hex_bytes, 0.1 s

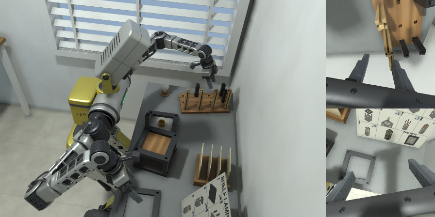R -60 912 517, 50 87 -7, 31 -25 -92, 110. L 322 1011 1230, 34 94 -6, 40 -8 91, 46. Base. Camera 1245, 3 70 71, 100 -5 0

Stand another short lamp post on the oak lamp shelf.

80080080080080080000076B8F58737C67DC6F8944800800800
